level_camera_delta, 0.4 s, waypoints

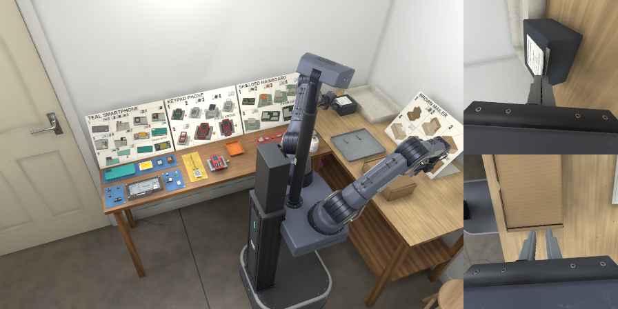R 863 1253 1137, -7 98 19, 95 1 32, 16. L 649 1329 1835, 69 45 58, -44 88 -16, 0. Base. Camera 1423, -1 70 71, 100 1 0

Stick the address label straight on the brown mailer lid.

R500500500 L461445461501500496499 B500500500
